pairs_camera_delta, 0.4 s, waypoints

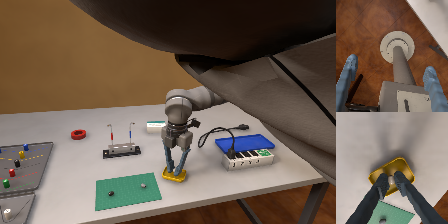R 24 205 782, -4 91 41, 78 28 -56, 11. L 153 -42 349, -4 91 41, 59 -31 75, 124. Camera 530, 4 -91 -40

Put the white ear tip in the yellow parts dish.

R: position x=-1 y=+8 z=+4 grip=+15
